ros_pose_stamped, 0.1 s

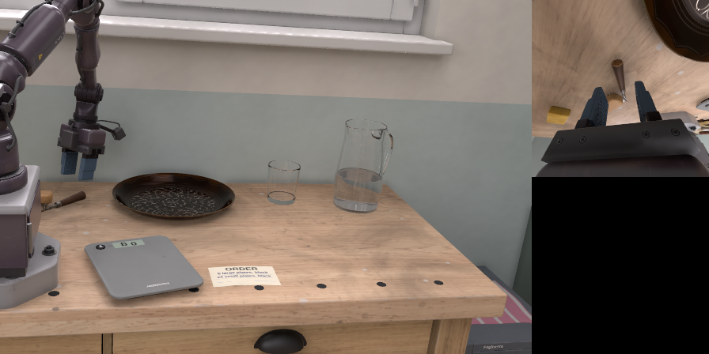R 129 365 72, -14 -16 -98, 74 -68 0, 44. Camera 201 -1125 590, 23 92 -32, 97 -21 9
pose: {position: {x: 0.1289, y: 0.3648, z: 0.0717}, orientation: {x: 0.910, y: 0.400, z: -0.094, w: 0.044}}
gripper: {position: 0.0440}

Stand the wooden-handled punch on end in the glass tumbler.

pose: {position: {x: 0.1270, y: 0.3653, z: 0.0686}, orientation: {x: 0.911, y: 0.398, z: -0.094, w: 0.044}}
